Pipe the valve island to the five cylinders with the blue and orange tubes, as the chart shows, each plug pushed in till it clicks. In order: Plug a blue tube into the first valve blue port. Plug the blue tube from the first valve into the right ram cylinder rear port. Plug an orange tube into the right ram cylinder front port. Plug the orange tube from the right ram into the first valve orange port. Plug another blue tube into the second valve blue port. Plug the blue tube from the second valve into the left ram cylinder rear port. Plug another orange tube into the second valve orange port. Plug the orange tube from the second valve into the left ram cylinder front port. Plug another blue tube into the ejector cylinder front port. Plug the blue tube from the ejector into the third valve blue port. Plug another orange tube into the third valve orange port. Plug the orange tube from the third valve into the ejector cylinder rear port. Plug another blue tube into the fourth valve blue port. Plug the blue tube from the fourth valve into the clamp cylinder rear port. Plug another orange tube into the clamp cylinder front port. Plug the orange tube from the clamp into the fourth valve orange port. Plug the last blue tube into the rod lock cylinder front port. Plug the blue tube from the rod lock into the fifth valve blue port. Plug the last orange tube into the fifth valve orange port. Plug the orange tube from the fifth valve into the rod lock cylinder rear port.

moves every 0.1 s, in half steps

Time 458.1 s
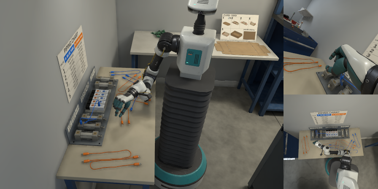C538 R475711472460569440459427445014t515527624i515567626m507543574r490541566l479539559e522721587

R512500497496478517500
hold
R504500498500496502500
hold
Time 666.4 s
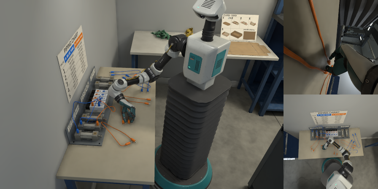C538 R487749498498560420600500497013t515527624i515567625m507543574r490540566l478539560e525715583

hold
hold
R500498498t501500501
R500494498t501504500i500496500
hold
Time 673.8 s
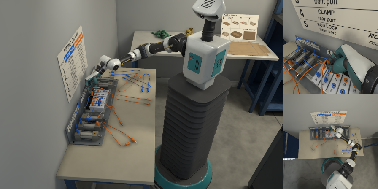C538 R425718532508580440401498485003t515534624i516558626m507545563r490543556l478542550e511684614

hold
hold
hold
hold
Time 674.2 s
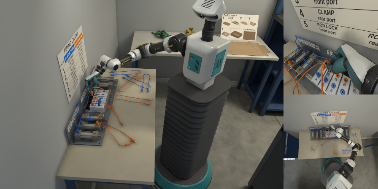C538 R425718532508580440401498485003t515534624i516558626m507545563r490543556l478542550e511684614

hold
R504486496
R504474496
R502464496
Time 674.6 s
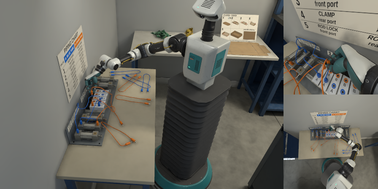C538 R425716532508580440401498485003t515534624i516558626m507545563r490543556l478542550e510683614

R502462498
R502464504
R503470512
R503480524
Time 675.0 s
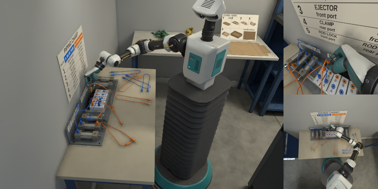C538 R425709533508580440401498485003t515534624i516558626m507545563r490543556l478542550e508675618

R503488530
R503494524e481366524
R505498509e483408506
Re492460499
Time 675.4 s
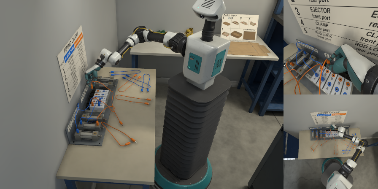C538 R425708538508580440401498485003t515534624i516558626m507545563r490543556l478542550e505654623

hold
hold
hold
R502502502e508536501
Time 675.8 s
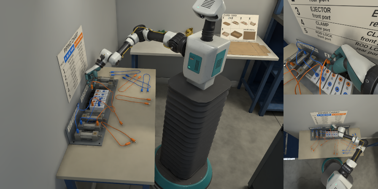C538 R425709538508580440401498485003t515534624i516558626m507545563r490543556l478542550e505653623

R502510500e516574498
R503520494500500498500e519596490
R505528491500500496500
R503532492
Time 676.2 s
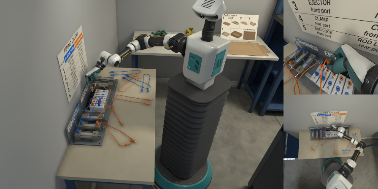C538 R425713537510579440401500485003t515534624i516558626m507545563r490543556l478542550e508668621

R503534494500500498500
R504534496498500498500
R504534500
R504532500498500498500
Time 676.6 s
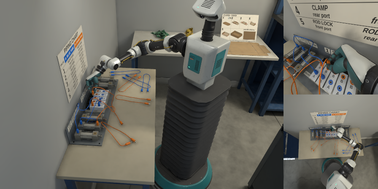C538 R425721537511578439401501484003t515534624i516558626m507545563r490543556l478542550e511679618

R504532498500500498500
R503530494500502496500
R503528492
R503520492500500498500
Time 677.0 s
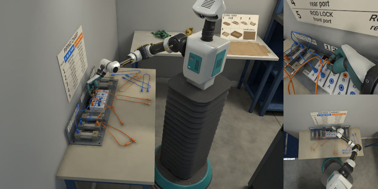C538 R425727536512578438401503485003t515534624i516558626m507545563r490543556l478542550e512686614

R503512494
hold
hold
hold
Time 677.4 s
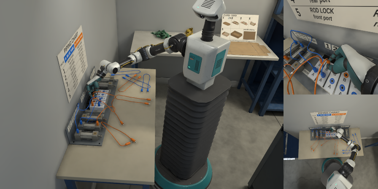C538 R426728535512578438401503485003t515534624i516558626m507545563r490543556l478542550e513688613

R502498498
hold
R502500498
R502502496502500500500
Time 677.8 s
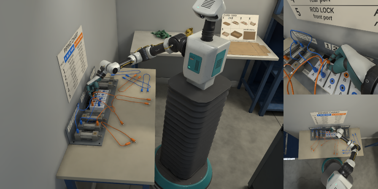C538 R425729535512578438401504485003t515534624i516558626m507545563r490543556l478542550e513689612

R501506494
R502506496
R502506498
R502506500
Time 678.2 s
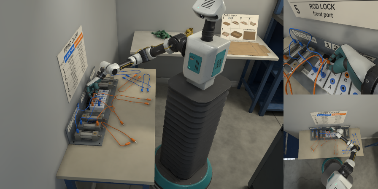C538 R425731535513578439401504485003t515534624i516558626m507545563r490543556l478542550e513691611

R502508500
R502508500
R504508500
R502496498t502515496i503485495
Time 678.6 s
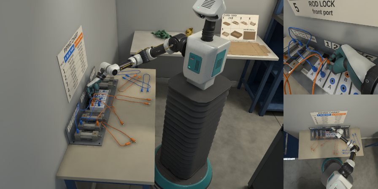C538 R425732535512578439401503485002t515534624i516558626m507545563r490543556l478542550e514692610

Rt502516495i503483494
hold
hold
hold
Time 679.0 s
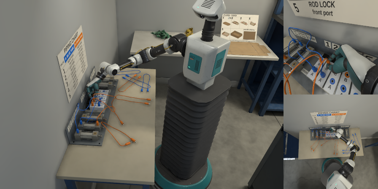C538 R425732535512578439401504485002t515534624i516557626m507545563r490543556l478542550e514692610

hold
Rt501513496i502487495
R502498500t501512497i502489496
hold
R502500500
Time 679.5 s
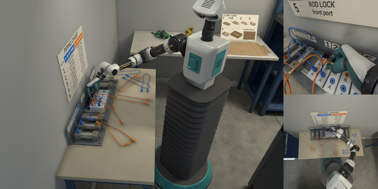C538 R425732535512578439401504485002t515534625i517557626m507545563r490543556l478542550e514692610

hold
R502502500t501513495i502487495
R502504500t501515495i502485494
Rt501518494i502482493
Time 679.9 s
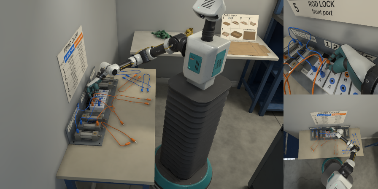C538 R425732535512578439401504485002t516534624i517557626m507545563r490543556l478542550e514692610

R502506498t501520493i502480492
R502508498t502522491i504478490
R502496498t502524490i505476489
hold
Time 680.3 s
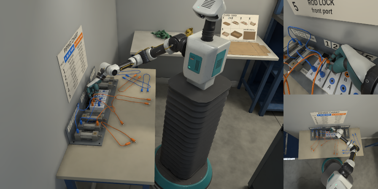C538 R425733535512578439401504485001t516535624i516557626m507545563r490543556l478542550e514692610

hold
hold
hold
hold
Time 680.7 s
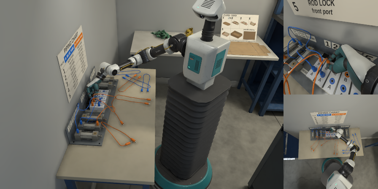C538 R425732535513578439401504485001t515535624i516557626m507545563r490543556l478542550e514692610

R504502498
R506508497t504534483i507466481r500500501l500499501
R506514499t505537481i508464479
R508520501502500498500t505539479i509462476
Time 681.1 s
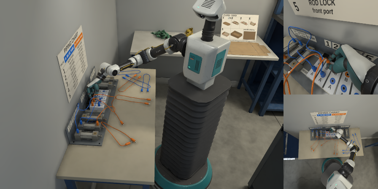C538 R425733534512578439401503485000t515536624i516557625m507545563r490543556l478541551e514693610

R508524499t505540477i509460474r500500499
R508526499
R508526499l501501499
hold
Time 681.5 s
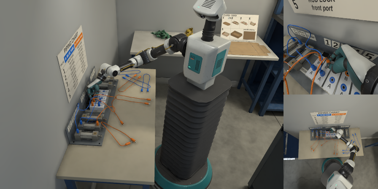C538 R426735535512578439401503485000t516537623i516558626m507545563r490543556l478542551e515694609

hold
R506506497502500498500
R504496498t503530485i506467482
R504494498500500500500t501511497i502488496
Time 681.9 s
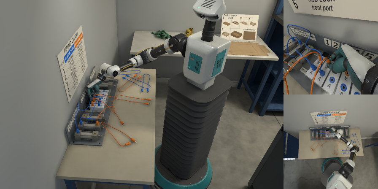C538 R426735535512578439401503485000t516537623i516558626m507545563r490543556l478542550e515693609

Rt500499500i500501500
Rt500497500i499503500
Rt500496499i499504499
Rt500493500i499505499m500498503r500498504l500498504
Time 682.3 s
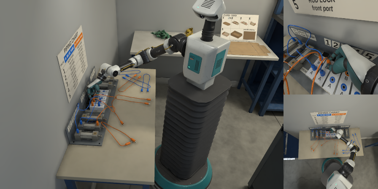C538 R426734535512578439401503485005t515534623i515562626m507545563r490543556l478542550e515693610

Rt500495500i500505499m500499504l500499503
Rt500497501i500502500m499499507r500498507l501498505
Rm499500504r500500504l500499502
Ri500498501r500500502l500500502
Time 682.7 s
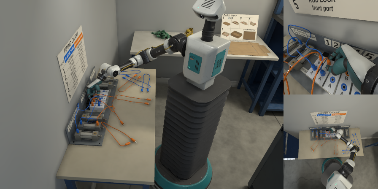C538 R426734535512578439401503485011t515529624i515566625m506544569r490541562l478540556e515693610

Rm500500502r500500502l500500502
Ri500499500
Rm500500502r500500502
Rm500500502r500500502l501500502
R502490500t500498500i500502500m500500502
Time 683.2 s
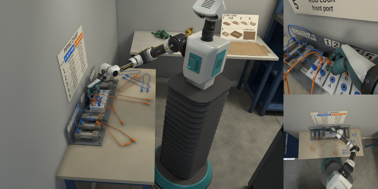C538 R426734535512578439401503485011t515529624i515565626m506543572r490541565l479540558e515693610

R502478502m500500502
R504452504504500500500m500500502l500499501
R508424501512500501500
R515406492525490505500
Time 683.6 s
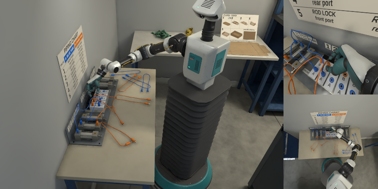C538 R427724536512581443401503484014t515527624i515567626m506543574r490541566l479539560e513687614

R524408477537474510500
R529424469542454513500
R529444467538438514500
R527462469530430515500
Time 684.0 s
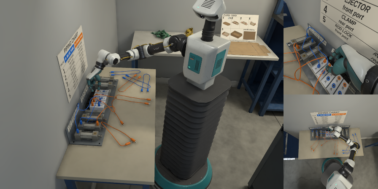C538 R432711531517594471411502454014t515527624i515567626m506543574r490541566l478539560e506684609

R525472473522426516500
R527476475518424516500
R529478475514424517500
R533480472512424517500
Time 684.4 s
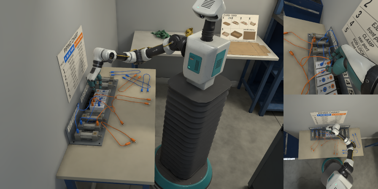C538 R437707527516598491445502416014t515527624i515567626m506543574r490541566l478539560e502688598

R537482472508422515500
R539482474503428512500
R539482474501438508500
R538484476500454504500
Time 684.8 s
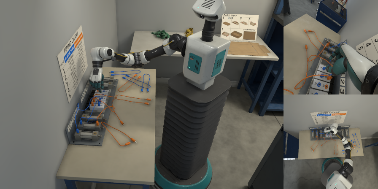C538 R444704522510599500489501401014t515527624i515567626m506543574r490541566l478539560e499689589

R532488480500472500500
R523490487500488500500
hold
hold
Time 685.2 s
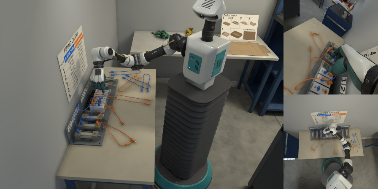C538 R448703520510600501498501400014t515527624i515567626m506543574r490541566l478539560e498690585

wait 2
B500500501
B499498508
B496495520
B493492535
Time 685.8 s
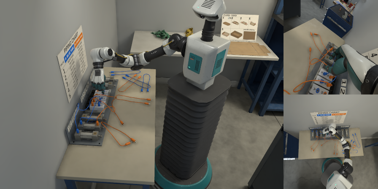C538 R448703517510599501500501400014t515527624i515567626m506543574r490541566l478539560e497690584

B491490549
B490487560
B489485568
B487483574
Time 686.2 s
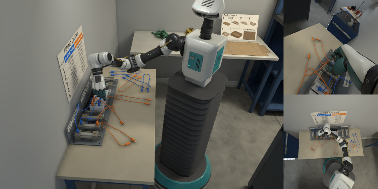C538 R452703499510599503517501401014t515527624i515567626m506543574r490541566l478539560e489690573

B487483574
B488484572
B489485567
B490487560
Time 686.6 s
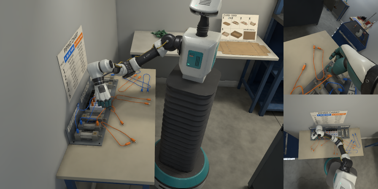C538 R461703478509599505537501407014t515527624i515567626m506543574r490541566l478539560e482690558

B491489550
B493492536
B496495521
hold
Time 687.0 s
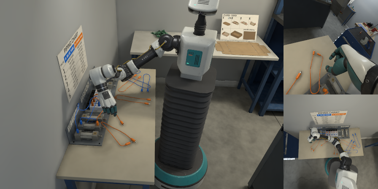C538 R468703468508599506548501412014t515527624i515567626m506543574r490541566l478539560e480690549

hold
hold
hold
hold
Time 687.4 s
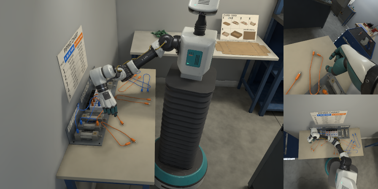C538 R468703467508599506548501412014t515527624i515567626m506543574r490541566l478539560e479690549

R505504509498496502500
R508512519496488504500
R511524531493468511500
R515532541488450515500
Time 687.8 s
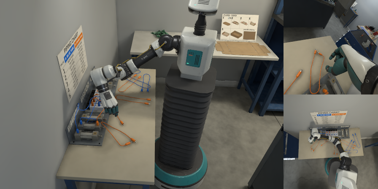C538 R469706470504600504556501417014t515527624i515567626m506543574r490541566l478539560e478690554

R517540548482436518500
R518544556478430519500
R517548559475428515500
R517550559473426513500
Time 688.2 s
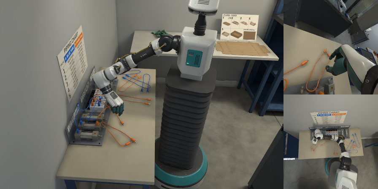C538 R472716480493599489587501451014t515527624i515567626m506543574r490541566l478539560e475686568

R514548557471426509500
R512546557470426505500
R510544551472428501500
R509544543472430499500
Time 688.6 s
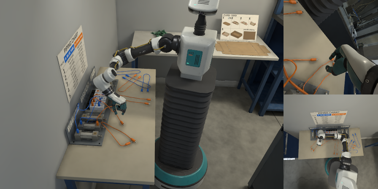C538 R474725491500594467600500499014t515527624i515567626m506543574r490541566l479539560e472678578

R506550534475438497500
R505552526481452496500
R504546514490472497500
R503532506
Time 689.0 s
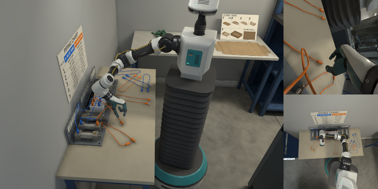C538 R475735496515589457595500532014t515527624i515567626m506543574r490541566l479539560e476685578

R502516502
hold
R502498500
hold
hold
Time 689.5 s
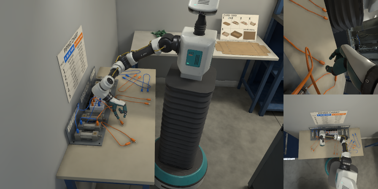C538 R475738496515589457594500533014t515527624i515567626m506543574r490541566l479539560e477687577

hold
hold
R502496498
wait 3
R502508498
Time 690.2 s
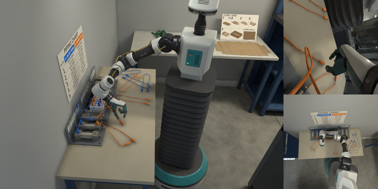C538 R475738496515589457594500533014t515527624i515567626m506543574r490541566l479539560e477687577

R503520494502498500500
R507530491
R507532491
R506530495
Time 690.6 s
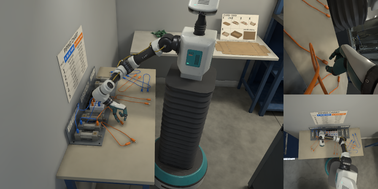C538 R476744494516589458594499534014t515527624i515567626m506543574r490541566l479539560e480693574

R504524500
R502518502
R500512500
R502506500
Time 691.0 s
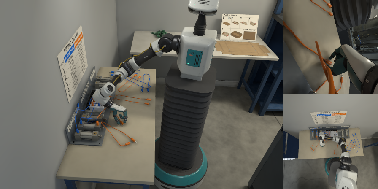C538 R476748494516589458594500534014t515527624i515567626m506543574r490541566l479539560e483696572

hold
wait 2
Rt500505500i500495500
hold
Rt500505500i500494500
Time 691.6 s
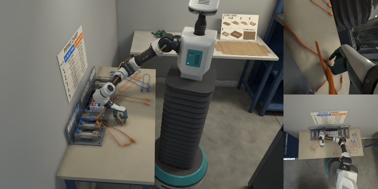C538 R476748494516589458594500534009t515531624i515564626m506543574r490541566l479539560e483696572

Rt500504500i501493500
Rt500504500i501493499
Rt500504500i501491499
Rt500502500
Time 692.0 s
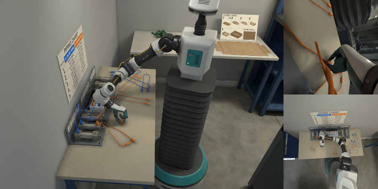C538 R476748494516589458594499534003t515534625i515560627m506543574r490541566l479539560e483696572

Rt501508497i502489496m500500499r500500499l500501499
Rt502517493i503481492m500500497r500500497l501500497
Rt503524490i505475489l501500497
Rm500500497r500500497l501501497
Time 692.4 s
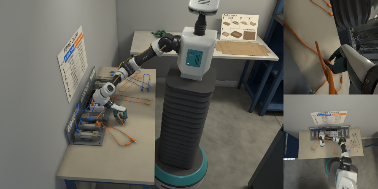C538 R476748494516589458594499534000t515535624i516558626m506543572r490541563l479539557e483696572

Rm500500497r500500497l501501497
Rm500500497r500500497
Rm500500497r500500497l500500498
hold
Rm500500497r500501497l500500498
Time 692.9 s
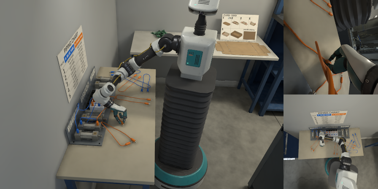C538 R476748494516589458594500534000t515536624i516558626m506544567r490541559l479540553e483696572

R504494500
R512482499500498500500m500500497l500501498
R530474495500494500500t503519493i504480492m500500497r499501498
R549474493500490500500t501512496i502487495
